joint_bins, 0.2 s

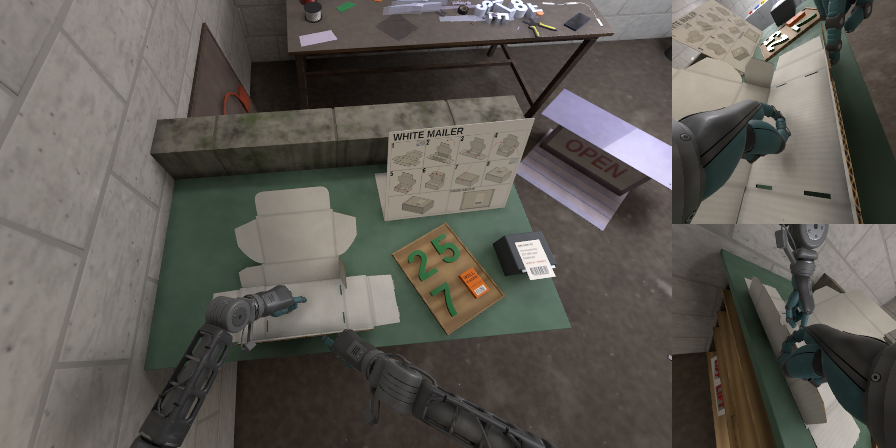R joints -19 34 -52 119 -9 -42 19, 222 -29 920, 5 4 -100, 70 71 6, 0, tips 33 78 95, 29 108 122, 6 40 64, -10 38 59. L joints -13 22 -21 100 40 -55 -48, 348 138 874, -3 4 -100, -48 88 5, 0, tips 33 -78 95, 29 -110 121, 6 -40 64, -10 -38 59. Torso joints 596. Base. Head -5 66. Camera 220 -5 1737, 41 -4 -91, -9 -100 0

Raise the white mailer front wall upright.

128 128 128 128 128 128 128 0 128 128 128 128 129 127 128 128 128 128 128 128 128 128 128 128 128 128 128 0 128 128 128 127 129 129 128 128 128 128 128 128 128 128 128 128 128 128
